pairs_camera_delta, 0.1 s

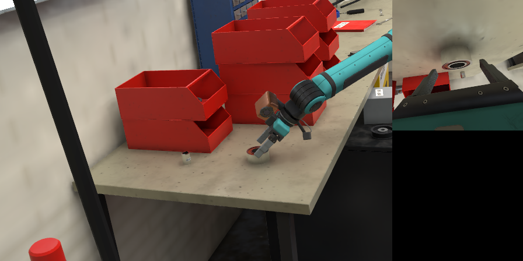R 206 51 1748, -60 69 41, -18 38 -91, 100. Camera 751, -15 -92 -36

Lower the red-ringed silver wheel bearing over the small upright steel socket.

position x=-8 y=+19 z=+10 rotation rx=+0.0 ry=-0.1 rz=+0.1
